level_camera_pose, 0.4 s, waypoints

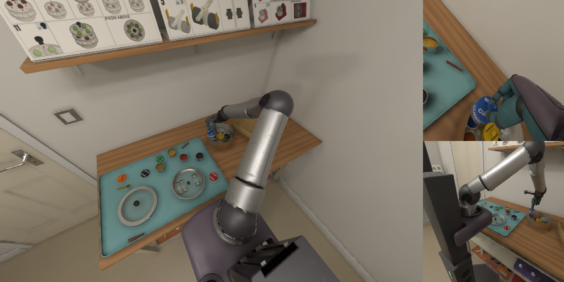R -5 695 678, 0 100 0, -73 0 69, 4, tips 15 30 124, 16 54 126, 7 45 63, -10 43 56, -22 41 51. Base. Camera 1706, 0 77 64, 100 0 0
R499674419500600500427500569004t500500500i500500500m500500500r500500500l500500500 B500500500

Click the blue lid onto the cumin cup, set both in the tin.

R503674423500600500428500570000t501513496i502488495l501499501
